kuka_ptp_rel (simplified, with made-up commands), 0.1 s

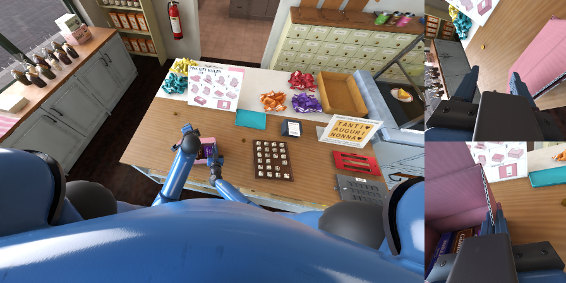R joints -47 -3 70 -99 -41 115, 499 17 110, 97 9 -21, 8 -100 -6, 6. L joints -23 -7 127 -29 -82 -43, 499 153 292, 70 22 -68, -57 -39 -72, 60. Torso joints 777. Base. Camera 95 4 925, 48 3 -88, 7 -100 0

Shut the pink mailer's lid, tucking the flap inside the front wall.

R: GRIP(0.1)
L: PTP_REL {A1 1.84, A2 1.45, A3 0.69, A4 5.30, A5 -4.58, A6 -8.49}
